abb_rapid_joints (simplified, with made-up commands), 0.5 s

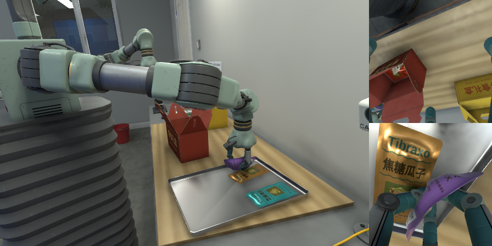R joints 78 50 -99 74 -114 81 112, 551 -380 36, 2 5 -100, 34 94 6, 5, tips 0 -9 146, 9 6 146, -10 5 146. L joints 91 36 -69 101 -133 136 90, 487 162 303, -3 -8 -100, 27 96 -9, 142, tips 0 82 147, 71 -41 147, -71 -41 147. Torso joints 503. Base. Camera 38 -814 426, 52 80 -31, 82 -56 -9
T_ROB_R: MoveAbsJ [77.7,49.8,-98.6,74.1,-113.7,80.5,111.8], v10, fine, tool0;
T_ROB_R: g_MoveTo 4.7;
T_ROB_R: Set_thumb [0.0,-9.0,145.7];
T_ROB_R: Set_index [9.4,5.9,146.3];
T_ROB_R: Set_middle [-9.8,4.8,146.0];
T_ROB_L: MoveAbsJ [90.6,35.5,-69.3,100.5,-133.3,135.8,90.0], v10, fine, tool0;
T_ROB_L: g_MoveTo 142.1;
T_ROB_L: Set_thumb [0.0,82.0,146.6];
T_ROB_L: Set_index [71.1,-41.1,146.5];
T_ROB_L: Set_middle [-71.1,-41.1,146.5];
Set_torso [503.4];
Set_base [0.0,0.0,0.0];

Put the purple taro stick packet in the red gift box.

T_ROB_R: MoveAbsJ [89.3,53.8,-100.1,83.6,-114.6,91.6,104.6], v200, fine, tool0;
T_ROB_R: g_MoveTo 0.0;
T_ROB_R: Set_thumb [0.0,-4.0,143.7];
T_ROB_R: Set_index [0.9,0.4,141.8];
T_ROB_R: Set_middle [-2.3,1.4,141.9];
T_ROB_L: MoveAbsJ [90.5,35.6,-69.3,100.6,-133.3,135.9,90.1], v10, fine, tool0;
